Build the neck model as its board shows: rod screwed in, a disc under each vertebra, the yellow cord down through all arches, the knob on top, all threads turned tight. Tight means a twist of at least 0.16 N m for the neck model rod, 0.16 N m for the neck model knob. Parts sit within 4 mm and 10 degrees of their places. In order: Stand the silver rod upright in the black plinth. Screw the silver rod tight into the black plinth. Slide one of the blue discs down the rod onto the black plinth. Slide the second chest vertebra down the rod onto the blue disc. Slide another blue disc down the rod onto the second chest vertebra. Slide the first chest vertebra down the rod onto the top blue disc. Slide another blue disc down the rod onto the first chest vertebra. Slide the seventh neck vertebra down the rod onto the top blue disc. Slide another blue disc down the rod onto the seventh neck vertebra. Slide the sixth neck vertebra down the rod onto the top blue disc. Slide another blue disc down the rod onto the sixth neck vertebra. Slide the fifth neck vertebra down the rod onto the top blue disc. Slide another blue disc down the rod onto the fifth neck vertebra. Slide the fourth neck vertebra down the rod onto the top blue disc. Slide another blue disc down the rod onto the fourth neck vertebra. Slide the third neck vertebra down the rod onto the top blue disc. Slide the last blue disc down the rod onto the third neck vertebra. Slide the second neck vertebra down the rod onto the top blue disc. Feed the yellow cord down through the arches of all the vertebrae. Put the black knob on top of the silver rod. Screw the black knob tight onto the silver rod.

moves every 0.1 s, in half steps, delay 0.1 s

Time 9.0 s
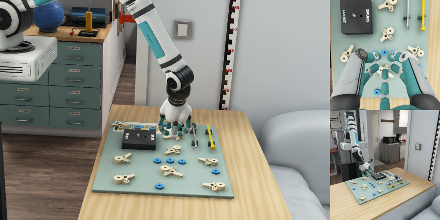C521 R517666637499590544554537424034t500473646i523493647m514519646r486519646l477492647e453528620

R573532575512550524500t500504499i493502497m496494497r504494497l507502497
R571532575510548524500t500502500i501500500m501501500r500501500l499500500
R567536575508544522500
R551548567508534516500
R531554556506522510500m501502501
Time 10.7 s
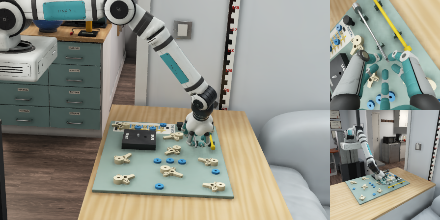C521 R539685666500585553500553415034t500475646i524492647m515520647r486520646l476492647e466560633

R498512506
R500524516
R498532520
R498528520
R498522514
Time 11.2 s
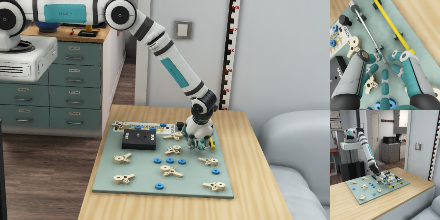C521 R539691670499585553500553415034t500475646i524492647m515520647r486520646l476492647e466566635

R500512508
hold
hold
hold
Rt500502500i497501500m498498500r501497500l503501500
hold
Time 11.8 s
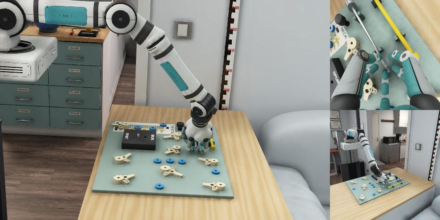C521 R539693671500585553500553415033t500476646i524492647m514520647r486520646l476492647e466568636

Rm498498500
Ri497501500m499497500r502498500l503501500
Ri497501500m499497500r502498500l503501500
Ri497501500m499497500r502498500
Ri497501500m498498500r502498500l503501500
Ri497501500m498498500r502498500l503501500
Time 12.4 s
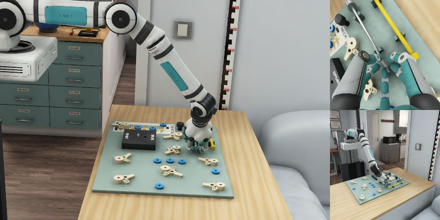C521 R539693671500585553500553415026t500477646i519494647m512516647r488516647l481494647e466568636

Ri497501500m498498500r502498500l503501500
Ri497501500m498498500r502497500l503501500
Ri497501500m498498500l503501500
Ri497501500m498498500r502497500l503501500
R498496500t500501500i499500500r501499500l502501500
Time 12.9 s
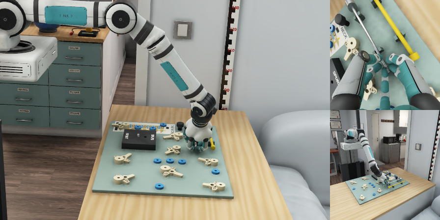C521 R539693671500585553500553415021t500477646i515495647m510514647r491513647l485495647e466568636

R496482502t500505500m499498500
R496466506
R498444512t500505500
R498426520t500503500i499500499m499499499r501499499l500500499
R498412530t500502499i494502497m496495497r503495497l506502497
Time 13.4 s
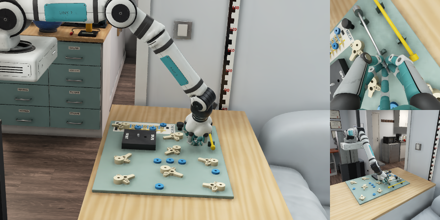C521 R539684673500585553501553415016t500483647i514495647m509512647r491513647l487496647e465558638

R497406540t500505497i490503495m493491494r506491495l510503495
R497408552t500505496i489504494m493490493r507491494l511503494
R497416560t500505497m494492495r506492495l509503495
R497424568t500501500i496502498m497497498r502496498l505502498
R497430574498498500500t500499501i498501499m499499500r501499500l503501499
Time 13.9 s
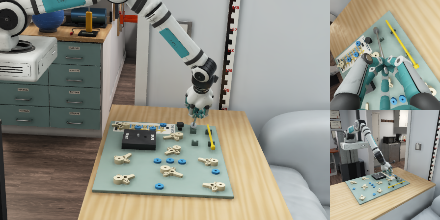C521 R539663685500585553500553415006t500486644i509496645m506507644r494508644l490496645e461544643

R497440584488498500500i499501500m498499500r500499500l502501499
R497452592476500500500t500500502i505499502m502505502r497504502l496499501
R497470598462500499500i506499502m502505502r496505502l495499501
R497490600454500501500i506498501m503505502r496505502l495499501
R499510594454500499500i502499500m501502501r498502501l498500500
